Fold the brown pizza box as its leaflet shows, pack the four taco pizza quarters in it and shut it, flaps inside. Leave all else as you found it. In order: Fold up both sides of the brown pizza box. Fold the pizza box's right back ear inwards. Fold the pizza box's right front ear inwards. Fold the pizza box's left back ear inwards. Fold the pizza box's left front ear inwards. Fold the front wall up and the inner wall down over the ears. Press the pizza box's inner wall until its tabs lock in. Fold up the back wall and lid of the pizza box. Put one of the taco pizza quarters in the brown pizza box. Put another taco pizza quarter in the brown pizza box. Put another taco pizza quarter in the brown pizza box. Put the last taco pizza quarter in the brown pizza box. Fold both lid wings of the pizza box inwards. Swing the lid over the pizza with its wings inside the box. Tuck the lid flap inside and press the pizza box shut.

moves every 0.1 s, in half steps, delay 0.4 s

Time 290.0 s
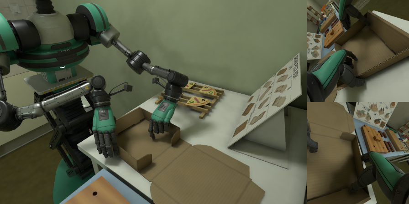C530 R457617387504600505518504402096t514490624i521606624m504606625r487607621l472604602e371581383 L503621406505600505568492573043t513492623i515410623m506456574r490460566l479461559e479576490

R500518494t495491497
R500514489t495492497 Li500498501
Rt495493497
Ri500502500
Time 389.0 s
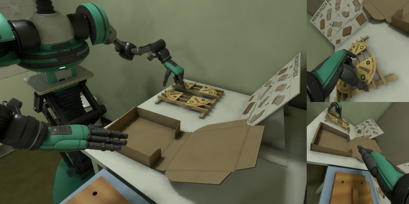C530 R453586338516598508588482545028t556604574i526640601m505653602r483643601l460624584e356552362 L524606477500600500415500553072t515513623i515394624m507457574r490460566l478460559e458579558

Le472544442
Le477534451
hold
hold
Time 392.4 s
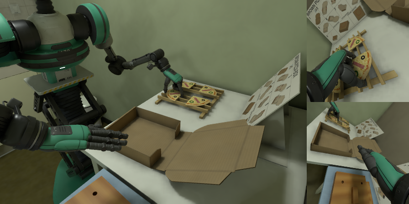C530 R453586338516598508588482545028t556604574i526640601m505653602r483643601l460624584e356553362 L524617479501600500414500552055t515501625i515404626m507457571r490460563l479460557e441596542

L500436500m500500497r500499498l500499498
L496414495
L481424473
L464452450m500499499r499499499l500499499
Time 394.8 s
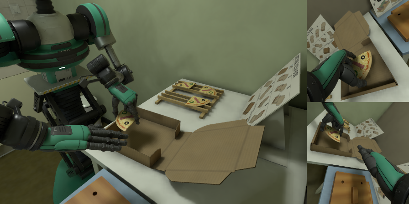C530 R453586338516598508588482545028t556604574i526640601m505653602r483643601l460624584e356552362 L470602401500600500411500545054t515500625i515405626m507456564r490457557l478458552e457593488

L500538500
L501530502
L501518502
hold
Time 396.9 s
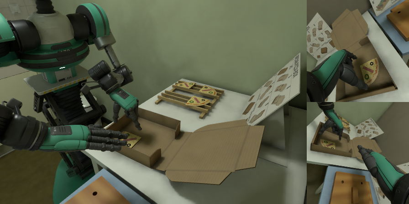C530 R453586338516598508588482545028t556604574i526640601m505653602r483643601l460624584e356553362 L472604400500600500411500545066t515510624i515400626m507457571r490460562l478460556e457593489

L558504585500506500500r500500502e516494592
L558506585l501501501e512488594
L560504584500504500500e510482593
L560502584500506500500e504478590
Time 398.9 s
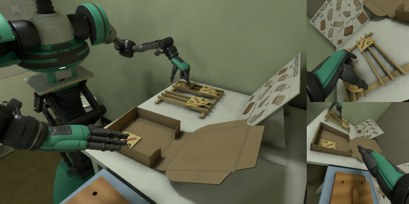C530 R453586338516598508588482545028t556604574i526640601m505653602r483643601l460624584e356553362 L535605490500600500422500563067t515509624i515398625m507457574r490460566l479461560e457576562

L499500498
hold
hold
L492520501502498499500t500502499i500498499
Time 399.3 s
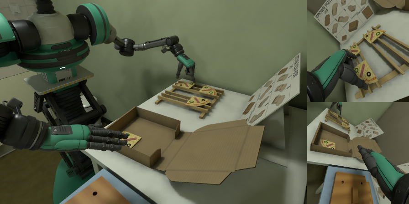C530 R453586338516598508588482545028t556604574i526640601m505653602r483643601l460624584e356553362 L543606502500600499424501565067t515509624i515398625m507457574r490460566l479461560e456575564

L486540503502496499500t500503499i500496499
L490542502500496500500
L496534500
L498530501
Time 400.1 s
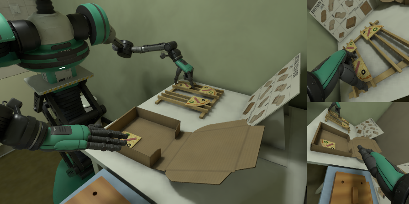C530 R453586338516598508588482545028t556604574i526640601m505653602r483643601l460624584e356553362 L541614502500600500423500563071t514512623i515396624m507457574r490460566l479461560e453577563

hold
hold
hold
hold
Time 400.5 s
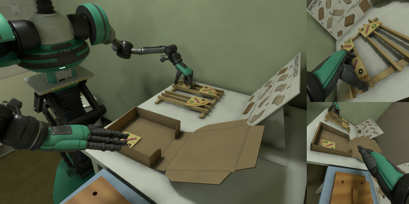C530 R453586338516598508588482545028t556604574i526640601m505653602r483643601l460624584e356553362 L541618502500600500423500563071t514512623i515396624m507457574r490460566l479461560e452578563

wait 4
L500498500501502502500t501490501i500506501
L497498499t501484501i500511501
L499498498500502500500i500512501
Lt499497501i500502500
Lt499498502i500505502m500500497r500500497l500500498
Lt499497502l501500497
Lt501490501i501510502m500500497r500500497
Lt501489501m500500497r500500497l501499497
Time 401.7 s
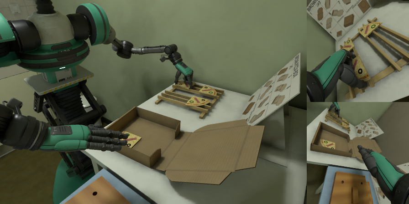C530 R453586338516598508588482545028t556604574i526640601m505653602r483643601l460624584e356553362 L540618502500600501423499564056t516501624i515403625m507457574r490460566l479461560e453578563

Lm500500497r500500497
Lt500493500m500500497r500500497l500500498
L498498501m500500497r500500497l500500498
L498486501
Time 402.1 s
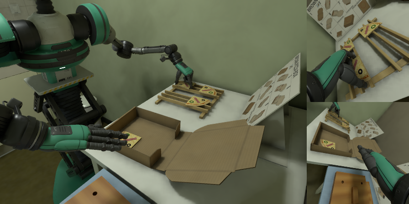C530 R453586338516598508588482545028t556604574i526640601m505653602r483643601l460624584e356553362 L541617502500600500424500564059t515504625i515403626m507457571r490460563l479461557e453578563

L500468500i500505500m500500497r500499498l500499498
L500436500
L496414495t500494500i500505500m500499498
L482424475t500493500i500505500r499499499l500499499
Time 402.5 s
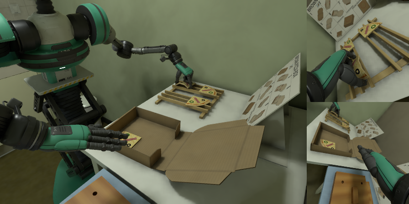C530 R453586338516598508588482545028t556604574i526640601m505653602r483643601l460624584e356553362 L541617502500600500423500564052t515498625i515407627m507457568r490460560l479461554e453578563

L467450453501498502500
L452474430t500493500i500507500m500499499
L442492415500498500500t500493500i500507500r500499499
L438498410500498500500
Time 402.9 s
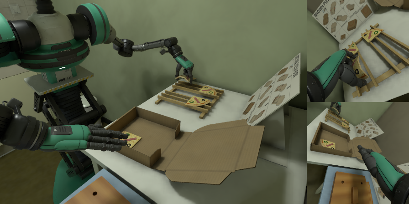C530 R453586338516598508588482545028t556604574i526640601m505653602r483643601l460624584e356553362 L540605501500600500423500564050t515498625i515408626m507456565r490459558l479460553e455575564

L436500411500498500500t500493500
L437500413500498500500t500496500i500503500m500501501r500500501
L436500411500498500500t500497500i500501500m500501503r500500502l500501501
L436498411500496500500t500499500i499500500m500501504r500501503l501501502
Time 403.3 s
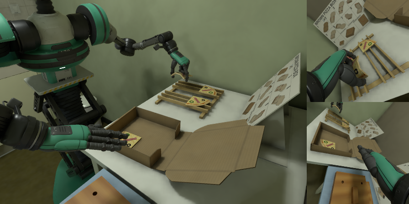C530 R453586338516598508588482545028t556604574i526640601m505653602r483643601l460624584e356553362 L531599487500600501423499563046t515495624i515411626m507455563r490458557l478459552e458574563

L438498410m500500504r500501503l501501503
L438500410498498501500t500499500i500501500m500500504r500501503l501501503
L436500411r500500503l500501503
L436498411498498501500m500500503
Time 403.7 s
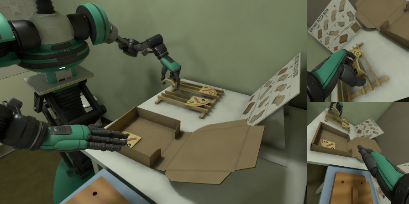C530 R453586338516598508588482545028t556604574i526640601m505653602r483643601l460624584e356553362 L517599468500600501421499562045t515494624i515411626m507456564r490458558l478459552e465574557

L435498409i500502501r500500502l500500502
L435500409
L436500411500498500500t500497501m500500501
L437500413t500494501i501509501
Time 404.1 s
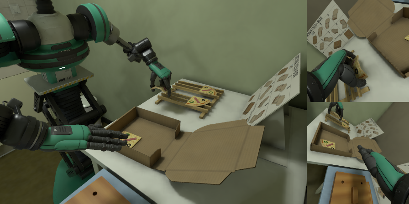C530 R453586338516598508588482545028t556604574i526640601m505653602r483643601l460624584e356553362 L504599448500600501420500560050t515497624i515408625m507456569r490459562l479460556e473580542

L441504418500498500500t500491501i501512501m500500498r500500498l500499498
L454522436t500489500m500500497r500500497l501499498
L470544460i500508500l501499498
L487564483498500501500m500500497r500500497l501499498
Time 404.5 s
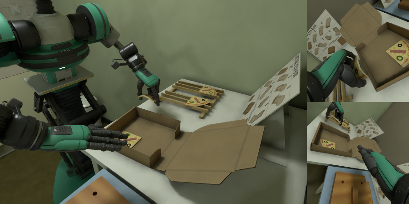C530 R453586338516598508588482545028t556604574i526640601m505653602r483643601l460624584e356553362 L490599429500600501419500559052t515498624i515406625m507456571r490459563l478461557e473587520

L497574497t501496500i500502500m500500497l500500498
L501566502t501499500i499500500r500499498l500500498
L499550503i500499500m499500500r500499500l500501500e494504519
L498538501t499500500m500500502r500500501l500500501
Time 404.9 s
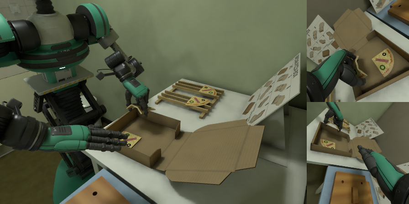C530 R453586338516598508588482545028t556604574i526640601m505653602r483643601l460624584e356553362 L480604415500600501418499558043t515493624i516413626m507456569r490459561l479460555e469590506

L500530500t499499500i500501500m500500503r500501502l500501502
L501518502m500500503r500501503l500500502
Lt500498500i500502500m500500503l501501502
Lr500500502l501500502
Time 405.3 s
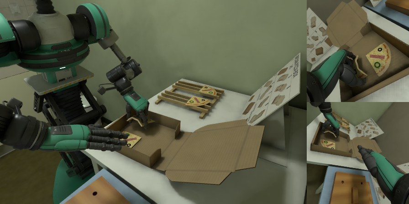C530 R453586338516598508588482545028t556604574i526640601m505653602r483643601l460624584e356553362 L480617414500600501418499558046t515494624i515410625m506456566r490458559l479459553e466592510

Li500502501m500500502r500500502
Lt501498500i500501500m500500501r500500501l500500501
L502502499t500499500m500500499r500500499l500500499
Lt499500500i500499500m500500499
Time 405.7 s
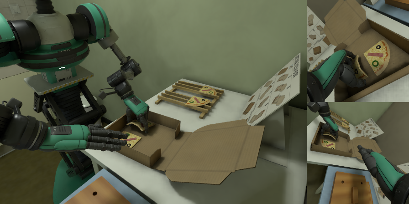C530 R453586338516598508588482545028t556604574i526640601m505653602r483643601l460624584e356553362 L480621414500600500418500558049t514497624i515409625m506456570r490459562l478460556e466593512

L502502499t499500500i500499500l500500499
Lt500501500i500499500
Lt500502500i500499500
Lt500505500i500497501r500500501l500500501
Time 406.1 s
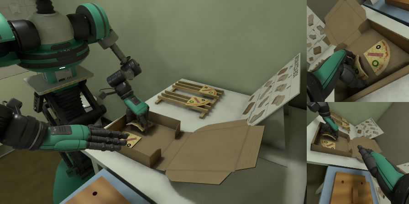C530 R453586338516598508588482545028t556604574i526640601m505653602r483643601l460624584e356553362 L480621414500600500418500558051t515498624i515408625m506456571r490459563l479460557e466593512

Lt500510500i500493500m500500502r500500502l500500502
Lt500511499i500492499m500500503
Li501493498r500500502l500500502
Lm500500502r500500502
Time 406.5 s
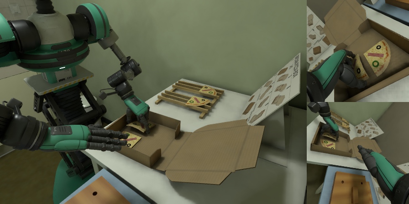C530 R453586338516598508588482545028t556604574i526640601m505653602r483643601l460624584e356553362 L480622414500600500418500558056t515500624i515403624m506456571r490459562l478460556e466593511

Lt500501499i501500500
Li500502501l501500501
Lt501500500
Lt500499501
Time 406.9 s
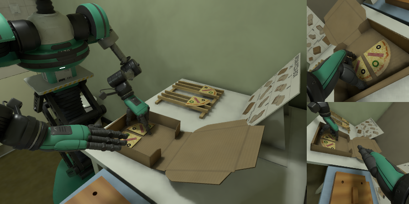C530 R453586338516598508588482545028t556604574i526640601m505653602r483643601l460624584e356553362 L480622414500600500418500558071t515511623i515395624m506456573r490459564l478461558e466593512

Lt500498501
hold
Li499501500
hold
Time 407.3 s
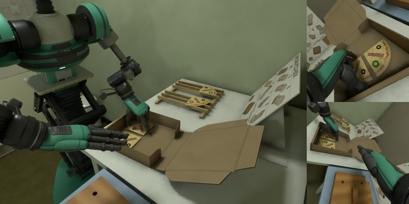C530 R453586338516598508588482545028t556604574i526640601m505653602r483643601l460624584e356553362 L480622414500600500418500558071t515512623i516395624m506456574r490459566l479461559e466593512

hold
hold
hold
hold
hold
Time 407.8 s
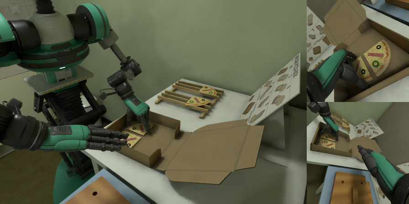C530 R453586338516598508588482545028t556604574i526640601m505653602r483643601l460624584e356553362 L480622414500600500418500558069t515510624i515396624m506456574r490459566l479461560e466593512

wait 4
Lt501500500
hold
Lt500500501
hold
hold
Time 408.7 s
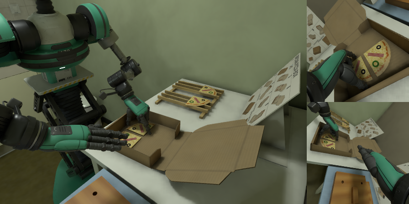C530 R453586338516598508588482545028t556604574i526640601m505653602r483643601l460624584e356553362 L480622414500600500418500558069t515510624i515396624m506456574r490459566l479461560e466593512

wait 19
L502500499
hold
L502500499
L502500499
L504500499i501500500
hold
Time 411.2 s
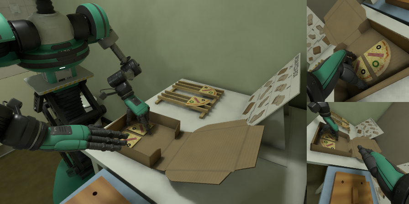C530 R453586338516598508588482545028t556604574i526640601m505653602r483643601l460624584e356553362 L480622414500600500418500558069t515510624i515396624m506456574r490459566l479461560e466593511

L502492499
L501454497
L504416499
L512408504
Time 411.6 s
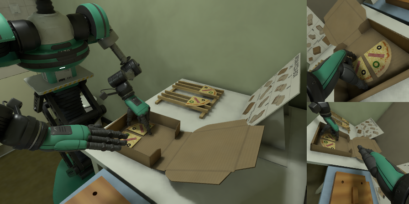C530 R453586338516598508588482545028t556604574i526640601m505653602r483643601l460624584e356553362 L481622414500600500418500558069t515510624i515397624m506456574r490459566l479461560e466593511

L527422513
L552454530
L577486546e529478549
L589504554500502500500
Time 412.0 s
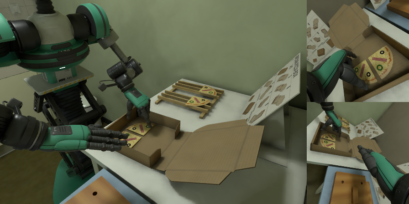C530 R453586338516598508588482545028t556604574i526640601m505653602r483643601l460624584e356553362 L481610413500600500418500558069t515510624i516396624m506456574r490459566l479461560e467592509

L592506555500504500500
L592506555
L593506554500502500500
L591506553
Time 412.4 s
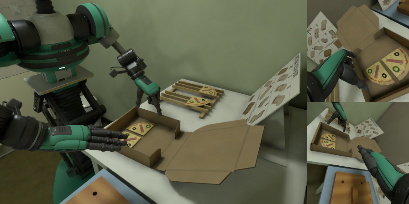C530 R453586338516598508588482545028t556604574i526640601m505653602r483643601l460624584e356553362 L494602421500600500418500558069t515510624i516396624m506456574r490459566l479461560e473588512

L592506555500502500500
L592506555
L592506555499502498500
L592504555499502498500
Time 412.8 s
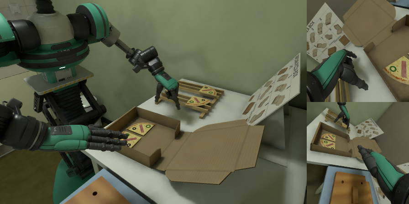C530 R453586338516598508588482545028t556604574i526640601m505653602r483643601l460624584e356552362 L514604433499600501420499560069t515510624i516396624m506456574r490459566l479461560e477583525

L592504555
L591504553500502500500
L585506549
L553504531
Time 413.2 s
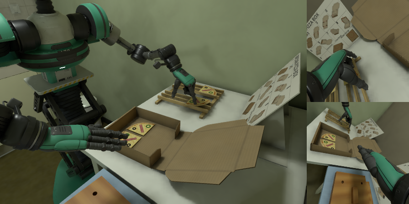C530 R453586338516598508588482545028t556604574i526640601m505653602r483643601l460624584e356552362 L534605445500600500421499561069t515510624i516396624m506456574r490459566l479461560e479578533

L518502513499500498500
hold
hold
L499500498
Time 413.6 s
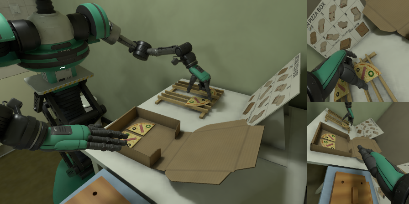C530 R453586338516598508588482545028t556604574i526640601m505653602r483643601l460624584e356552362 L553606456499600501422499562069t515510624i516396624m506456574r490459566l479461560e482573535

hold
hold
hold
hold
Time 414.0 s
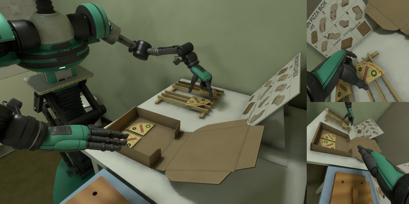C530 R453586338516598508588482545028t556604574i526640601m505653602r483643601l460624584e356552362 L553606456500600500422500562069t515510624i516396624m506456574r490459566l479461560e482573536

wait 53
L498520505500502500500t500502500i500498500
L497538508500504500500t500502499
L496540506
L499532503
L498530501
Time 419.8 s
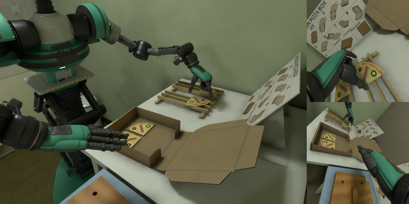C530 R453586338516598508588482545028t556604574i526640601m505653602r483643601l460624584e356552362 L553606456500600500422500562069t515510624i516396624m506456574r490459566l479461560e482573536

L498526501
L500514500
hold
L500500500
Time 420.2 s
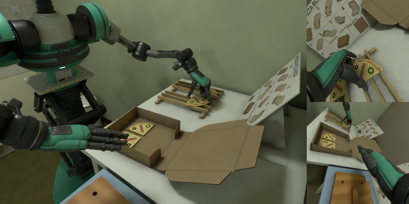C530 R453586338516598508588482545028t556604574i526640601m505653602r483643601l460624584e356552362 L553614457500600500423500564072t515512623i516394624m506456574r490459566l479461560e480575537

hold
Lt500494502i500502501
L501498502500502500500t500488502i499508502
L501498504499504498500t500486501i499511501
Lt500491501i500510501
Lt500497502i500503501m500500499
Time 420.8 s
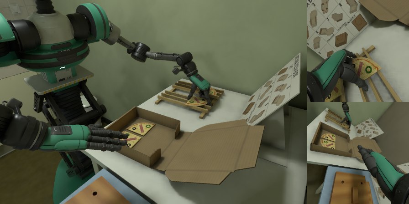C530 R453586338516598508588482545028t556604574i526640601m505653602r483643601l460624584e356552362 L553618457500600500423500564072t515512623i516394624m506456574r490459566l479461560e479576536

Lt500494502i501505502m500500497r500500497l500500497
Lt499497501i500505502
Lt499494501i500508502m500500497
Lm500500497r500500497l501500498
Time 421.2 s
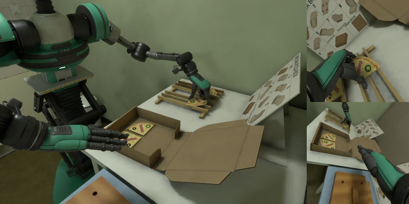C530 R453586338516598508588482545028t556604574i526640601m505653602r483643601l460624584e356552362 L553617457501600500424500565061t515505624i515401625m506456574r490459566l479461560e479576537

Lt500492501i500507501m500500497l501499498
Li500506501m500500497r499500497l500500498
Lt501494501m500500497r499500497l500500498
Lm500500497l500500498
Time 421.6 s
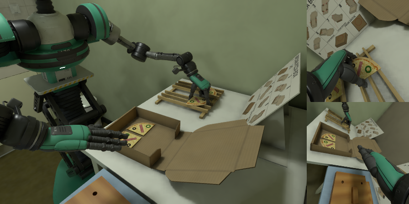C530 R453586338516598508588482545028t556604574i526640601m505653602r483643601l460624584e356552362 L553618457501600500424500565061t515505625i515401626m506456571r491460563l479461557e479576537

Lm500500497r500499498l500499498
Lr500499498l500499498
Lm500499498
Lr500499499l500499499
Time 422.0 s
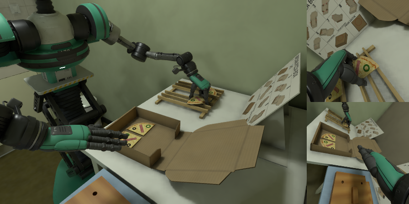C530 R453586338516598508588482545028t556604574i526640601m505653602r483643601l460624584e356552362 L553618457501600500424500565053t515500626i515409627m506456567r490460560l479460554e479576537

Lt500496500r500498499
hold
hold
L500486500
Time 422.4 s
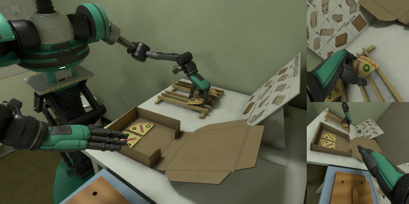C530 R453586338516598508588482545028t556604574i526640601m505653602r483643601l460624584e356552362 L553618457501600500424500565053t515500626i515409628m506456564r490459557l478459552e479576537

L500466500
L498434501
L494412496i500497499
L479422478t500500501i500498499
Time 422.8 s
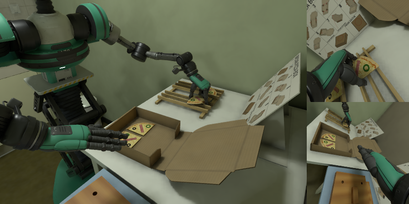C530 R453586338516598508588482545028t556604574i526640601m505653602r483643601l460624584e356552362 L553618457501600500424500565052t515499626i515409628m506455564r490457556l478458552e479576537

L459450454500500500500
L456478451t500504498i500491497m500501511r500503510l501503508
L476492471499500498500t500498498i500496497
Li500498497
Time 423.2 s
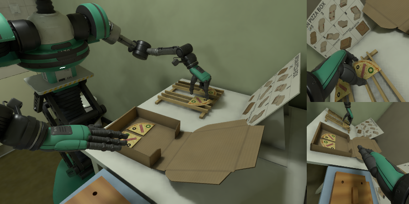C530 R453586338516598508588482545028t556604574i526640601m505653602r483643601l460624584e356552362 L553605457501600500424501565048t515497626i515412628m506455564r490457556l478458552e481572538

Lt500500499l500500502
Lt500499500i500499499
Li499500500
L506502504t500501500i500498500
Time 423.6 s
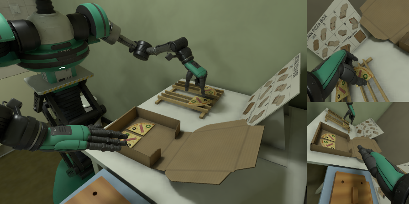C530 R453587338516598508588482545028t556604574i526640601m505653602r483643601l460624584e356552362 L545598449502600500424501565051t515498625i515408628m506457572r490460564l479461557e482573534

L512508510t500509500i500492500
L516510515500498500500t500515499i500486499
L519512516501498502500t500514498i500487498
L518512514
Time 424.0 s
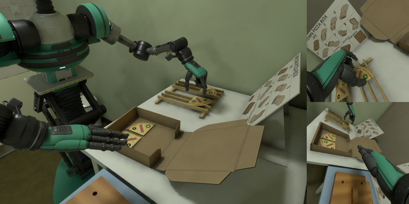C530 R453586338516598508588482545028t556604574i526640601m505653602r483643601l460624584e356552362 L545598449502600499424502565048t515496625i515409625m506456574r490460566l479461559e482573534

L518512514
L518512514500498500500
L519510516
L519510516
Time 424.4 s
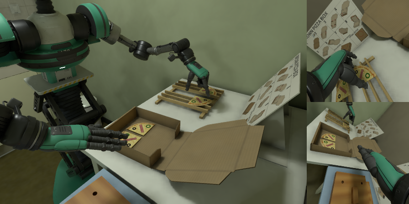C530 R453586338516598508588482545028t556604574i526640601m505653602r483643601l460624584e356552362 L549601451501600500423501564068t515509624i515396624m506456574r490460566l479461559e482573535

L518512514501498502500
L514508510
L506504504
hold
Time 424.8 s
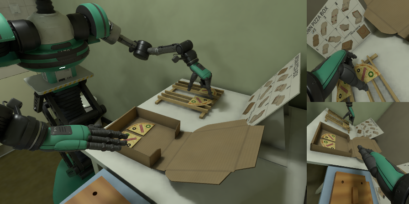C530 R453586338516598508588482545028t556604574i526640601m505653602r483643601l460624584e356552362 L553603455501600500423501564071t515512623i515397625m506456574r490460566l479461559e482573535

hold
hold
hold
hold
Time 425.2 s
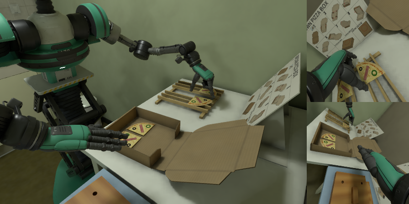C530 R453586338516598508588482545028t556604574i526640601m505653602r483643601l460624584e356552362 L556605457500600500422500563071t515512623i515397625m506456574r490460566l479461559e483572535

L498500501
hold
hold
hold
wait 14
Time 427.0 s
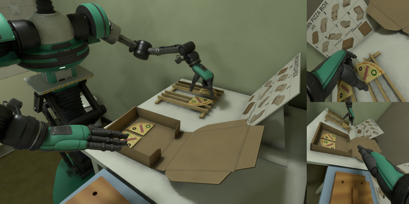C530 R453586338516598508588482545028t556604574i526640601m505653602r483643601l460624584e356552362 L555605457500600500422500563071t515512623i515396624m506456574r490460566l479461559e482572535

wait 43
L498522501500498500500
L497542499500496500500
L497544499
L499534498499498498500
L500530500
L498526501
L498516501
